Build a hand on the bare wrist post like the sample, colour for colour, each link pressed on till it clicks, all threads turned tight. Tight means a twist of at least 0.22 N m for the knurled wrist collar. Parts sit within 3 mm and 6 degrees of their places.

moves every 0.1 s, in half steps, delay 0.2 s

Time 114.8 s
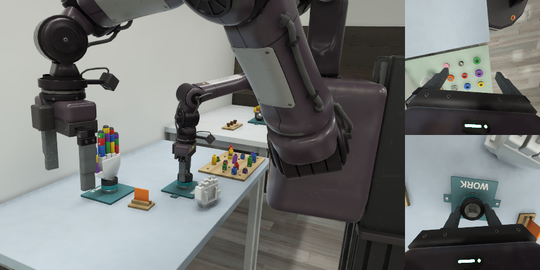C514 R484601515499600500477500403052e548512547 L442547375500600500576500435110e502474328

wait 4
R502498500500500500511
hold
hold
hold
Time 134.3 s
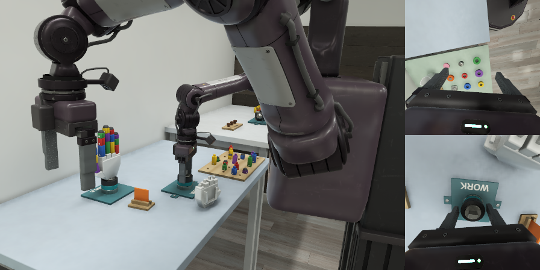C514 R485602515500600500475500403064e548513547 L442547375500600500576500435110e501474328

R504478499500502500500e502486498
R506458499500500500496e505468495
R511446488500488500500e504456491
R517446477500474500500e506460491
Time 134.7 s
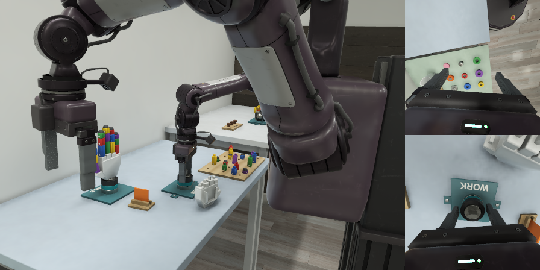C514 R485601515500600500475500403064e548512547 L442547375500600500576500435110e501474328

R519456470500460500500e506470493
R522466466500448500500e504468491
R524472465500444500500e501468488
R525476461500444500500
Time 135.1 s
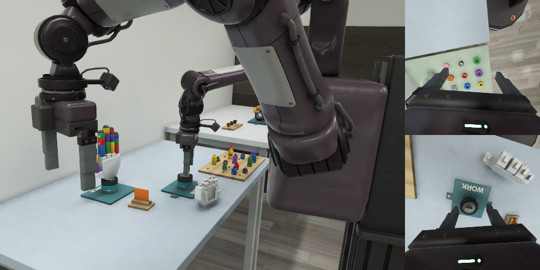C514 R488590511500600500493500400064e551504546 L442547375500600500576500435110e501474328

R526482459500444500496
R526484457500444500500
R528488457500444498496
R528492457500446500500e492484490
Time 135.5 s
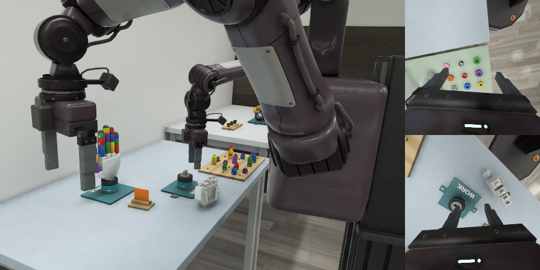C514 R493585503500600500536500407056e552499544 L442547375500600500576500435110e501474328

R531496454498452500496
R531500454498462500500
R525508461500480500496
R519512470500494500500
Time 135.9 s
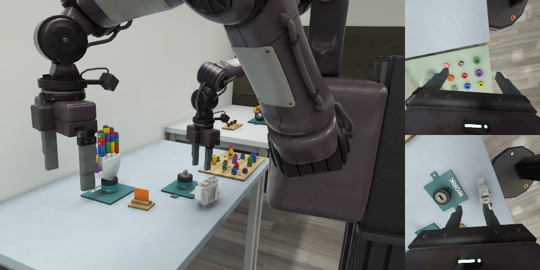C514 R499583493500600500570500428048e551496543 L442547375500600500576500435110e501474328

R512508484500500500496
hold
R502500500
hold
